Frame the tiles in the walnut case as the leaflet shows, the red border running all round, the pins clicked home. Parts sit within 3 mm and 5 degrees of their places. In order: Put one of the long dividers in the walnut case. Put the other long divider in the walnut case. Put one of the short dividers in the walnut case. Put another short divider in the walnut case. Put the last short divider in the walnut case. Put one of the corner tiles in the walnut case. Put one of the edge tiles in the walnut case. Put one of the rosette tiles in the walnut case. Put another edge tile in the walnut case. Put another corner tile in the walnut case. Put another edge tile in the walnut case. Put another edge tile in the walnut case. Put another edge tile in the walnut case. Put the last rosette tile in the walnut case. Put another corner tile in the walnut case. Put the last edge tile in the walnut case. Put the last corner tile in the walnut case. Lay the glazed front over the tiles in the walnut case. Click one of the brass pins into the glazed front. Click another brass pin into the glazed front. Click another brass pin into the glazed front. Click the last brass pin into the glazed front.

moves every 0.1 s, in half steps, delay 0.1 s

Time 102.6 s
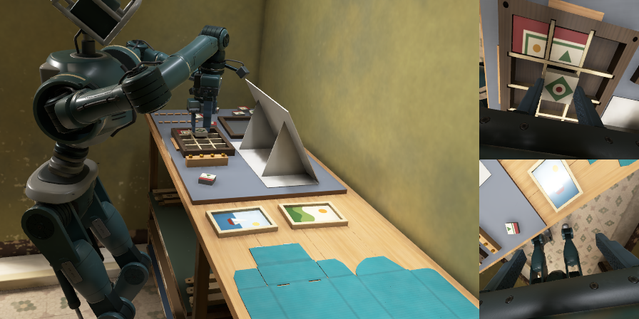C523 R490608571500600500495500400110e458574506 L476670715500600500595500530047e407602741

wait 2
L499500504
L499502504
L500506502
L500510500502500500500
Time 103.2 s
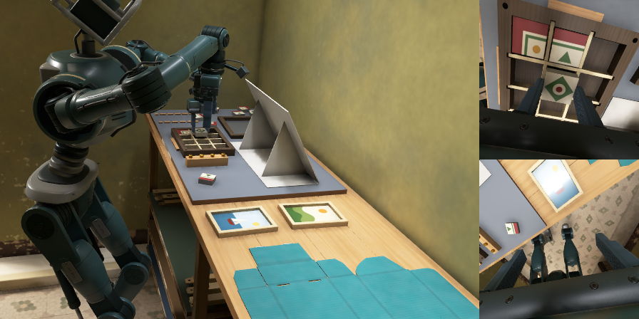C523 R490608571500600500495500400110e458574506 L476670715500600500595500530047e407602741

L500512500
L498510498
L500510500
L500510500
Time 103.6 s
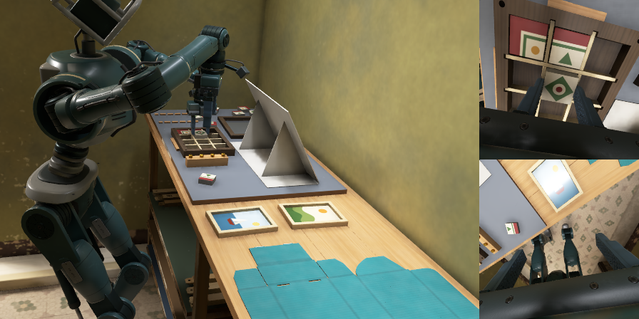C523 R490608571500600500495500400110e458574506 L476673715500600501595500530047e407602741

L500512500
L500510500
hold
hold
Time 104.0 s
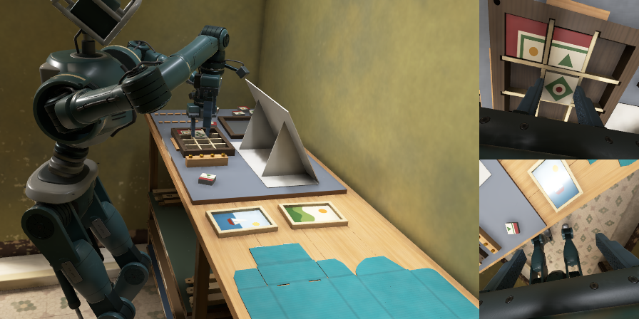C523 R490608571500600500495500400110e458574506 L476675715500600501595500530047e408602741

L500500498498500500512
hold
hold
hold
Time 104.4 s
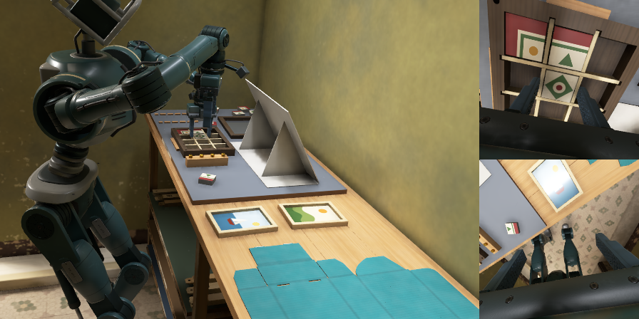C523 R490608571500600500495500400110e458574506 L476675715500600500595500530059e408602741

hold
L499492504
L498480508502504500500
L497478532502518500500e481500502
L495486564500536500500e469500502
L492494590498550500500
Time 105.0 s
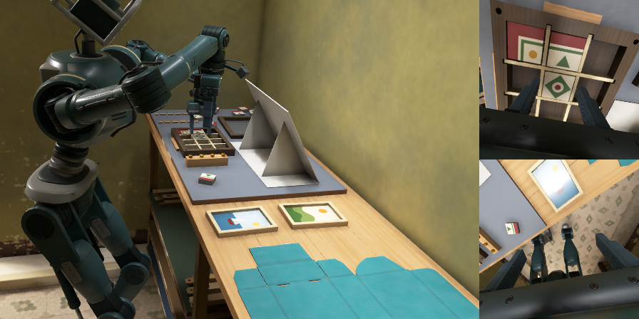C523 R490608571500600500495501400110e458574506 L476671720500600501598499521059e404602741

L489498604500558500500
L488500608500562500500
L490500610500562500500
L490500610502562500500
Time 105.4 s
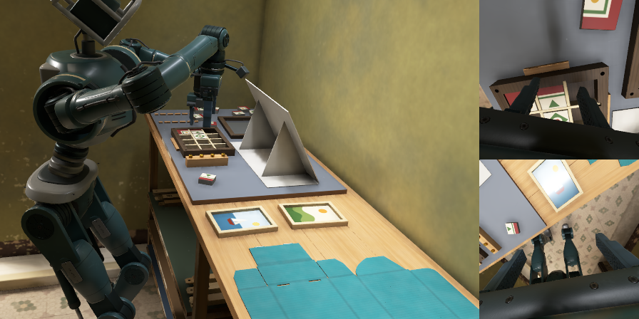C523 R490608571500600500495501400110e458574506 L473671742500600500598500479059e400601741

L490498610502564498500
L488498608500562498500
L490498608500562500500
L491500602502560500500
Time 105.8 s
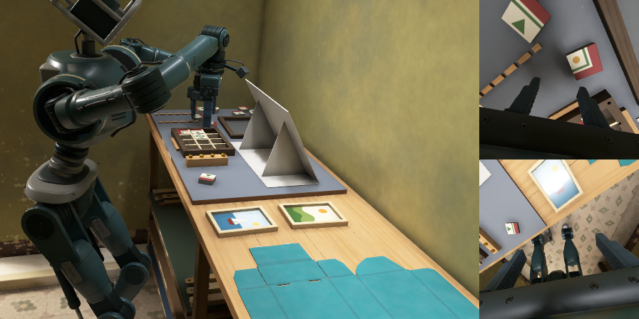C523 R490608571500600500495501400110e458574506 L471671766500600500578500438059e403601741

L491500594502556500500
L493500572502542500500
L497500546502528498500
L499500522502516498500
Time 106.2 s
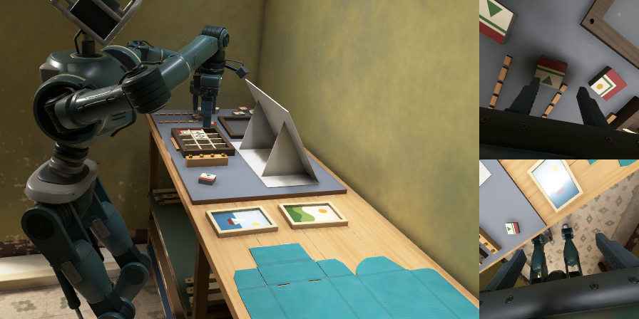C523 R490608571500600500495500400110e458574506 L469670783500600500554500416059e408603741

L498500508500506500500
L500500502
hold
hold
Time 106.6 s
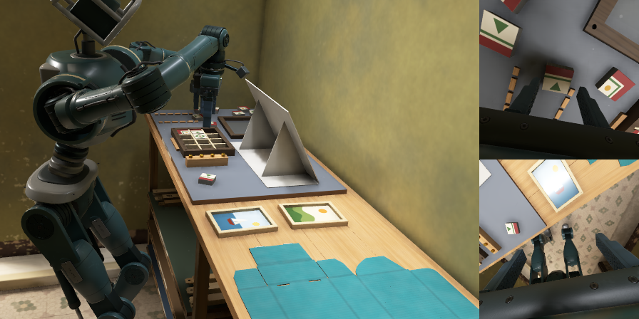C523 R490608571500600500495500400110e458574506 L469671786500600500548500412059e410603741

L500510500
L498526500
L498534500
L500536500
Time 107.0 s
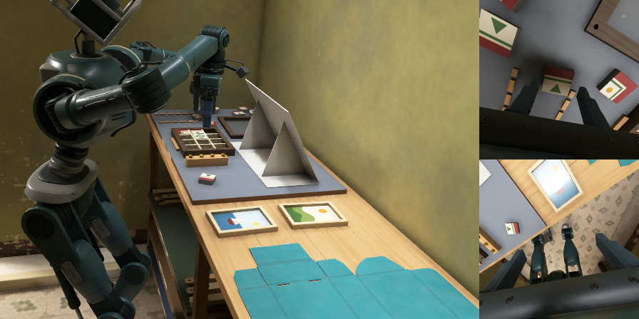C523 R490608571500600500495500400110e458574506 L469674786500600500548500412059e411604741

L500526500
L500510500
hold
hold
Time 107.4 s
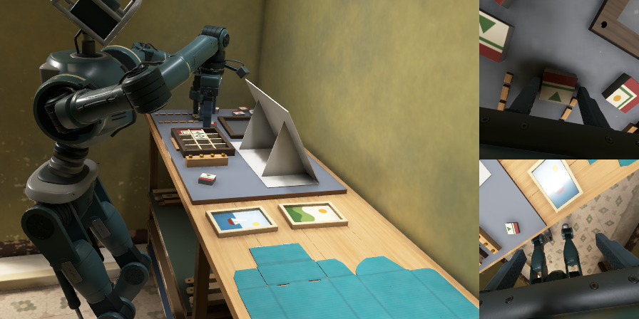C523 R490608571500600500495500400110e458574506 L469678786500600500548500412059e412604741

L500484500
L500470500
L500464500
L502468500
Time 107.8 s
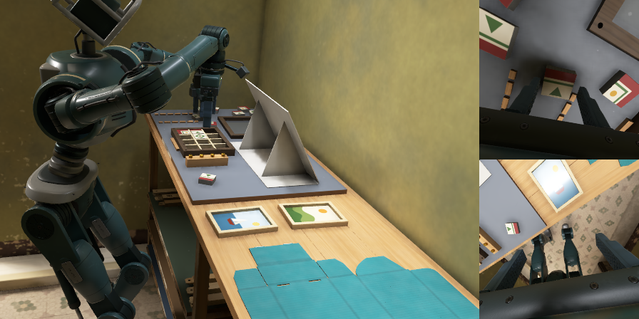C523 R490608571500600500495500400110e458574506 L469673786500600501548500412059e410603741

L502482500
L500494500
hold
hold
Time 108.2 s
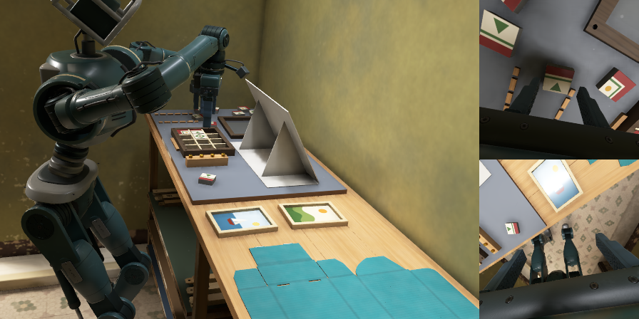C523 R490608571500600500495500400110e458574506 L469671786500600500548500412059e410603741

L500516500
L498530502
L498536502
L500532500
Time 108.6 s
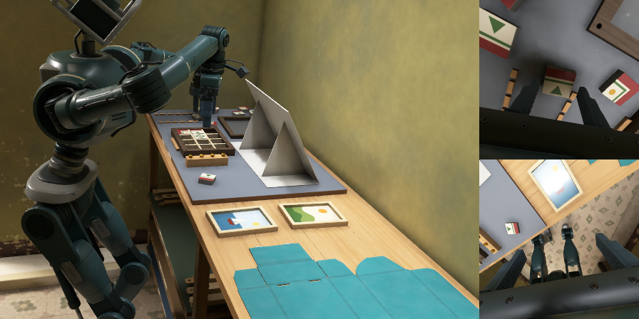C523 R490608571500600500495500400110e458574506 L468676787500600500548500412059e411604741

L500520498
L498506500500498500500
hold
hold
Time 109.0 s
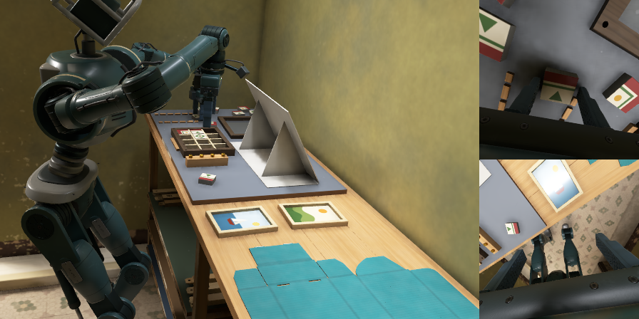C523 R490608571500600500495500400110e458574506 L468678787500600500548500413059e411604741

L502486500
L502470500
L500464500
L500468500
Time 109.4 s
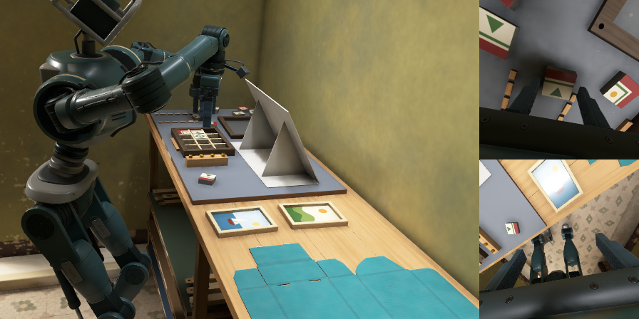C523 R490608571500600500495500400110e458574506 L469674787500600500549500413059e411603741

L500482500
hold
L500500500
hold
L500502500
L500514500
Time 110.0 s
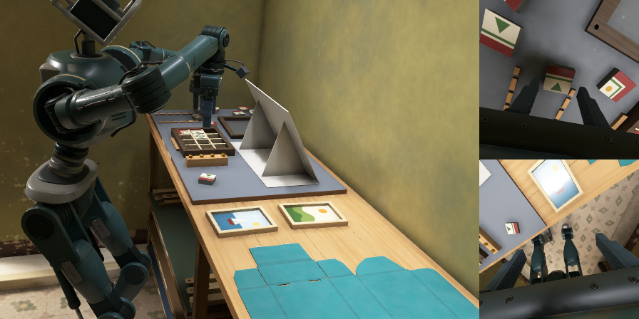C523 R490608571500600500495500400110e458574506 L469671787500600500549500413059e410603741

L500528500
L500534500500502500500
L500532500
L500520500
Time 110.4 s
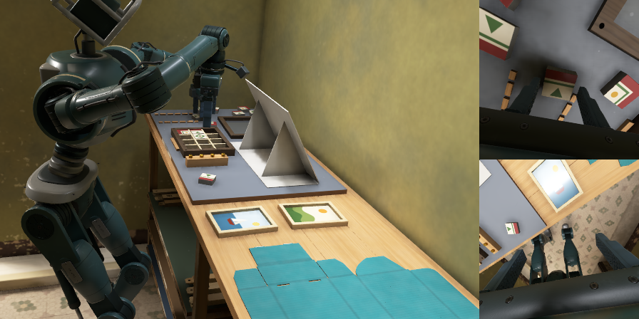C523 R490608571500600500495500400110e458574506 L469677787500600500548500412059e411604741

hold
hold
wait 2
L500500500500500500460
L500500500500500500460
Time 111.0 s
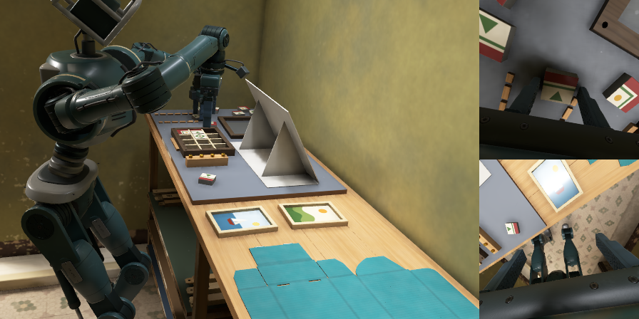C523 R490608571500600500495500400110e458574506 L469678787500600500548500412057e412604741

L500500500500500500460
L500500500500500500460
L500498500500500500490
L500484498500500500490
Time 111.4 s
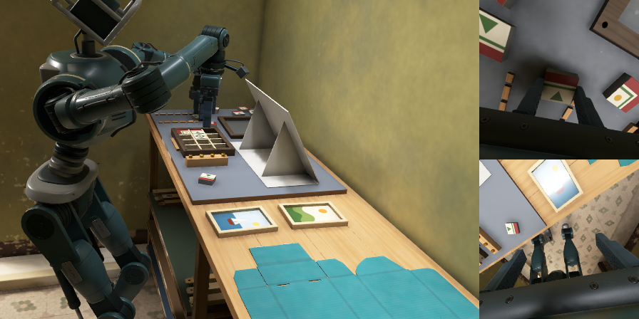C523 R490608571500600500495500400110e458574506 L469678787500600500548500412047e411604741

L503468495500500500490
L510454469500502500500
L518450440500506500500
L526464415500508500500
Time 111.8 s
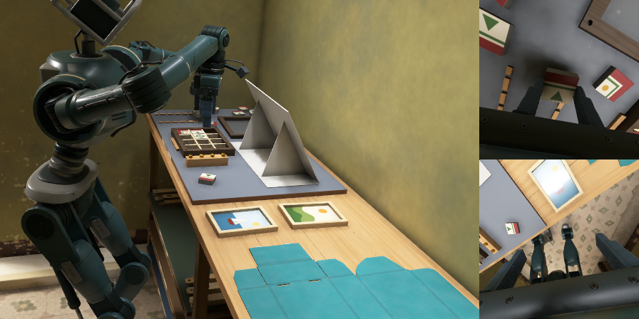C523 R490608571500600500495500400110e458574506 L471669780500600501546501411047e407602741

L530486402500508500500
L534498397500508500500
L532502396500508502500
L532500394500508500500
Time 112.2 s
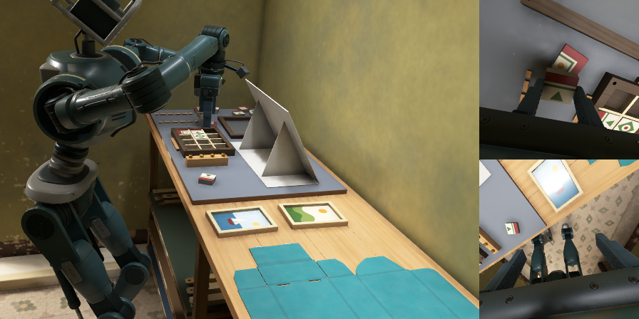C523 R490608571500600500495500400110e458574506 L478668758500600501541501409047e405600741

L534500393498508500500
L534500395498508500500
L534502395500510500500
L531502398500510500500
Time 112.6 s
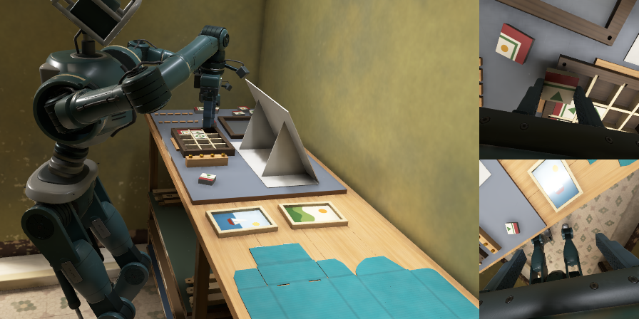C523 R490608571500600500495500400110e458574506 L485668735501600501535501406047e410602741

L529502408500508500500
L520506433
L513508458498504500500
L506506481
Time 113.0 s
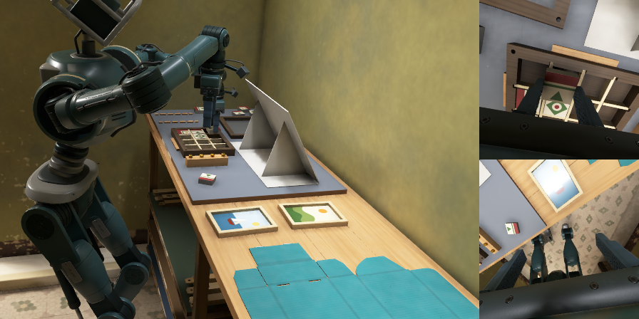C523 R490608571500600500495500400110e458574506 L489669720501600501531501405047e417605741

hold
hold
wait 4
L500498502
hold
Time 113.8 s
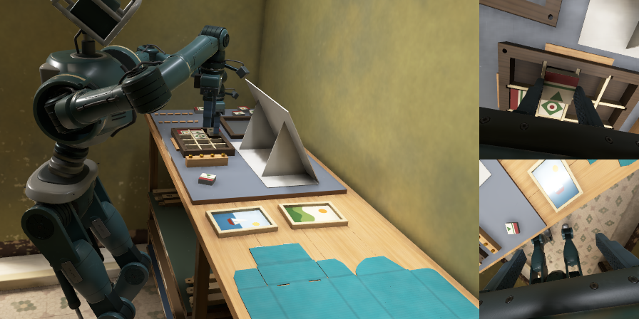C523 R490608571500600500495500400110e458574506 L490669719501600501530500405047e418605741

hold
L500500500
hold
L500504500
L498506502500498500500
L498508502
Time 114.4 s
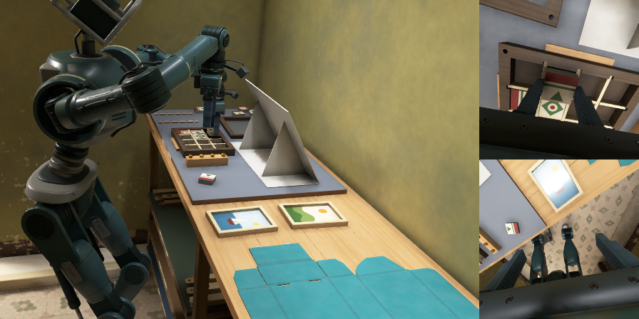C523 R490608571500600500495500400110e458574506 L489670720501600501530500405047e418605741

L500510502
L500512500
L500512500
L500512500
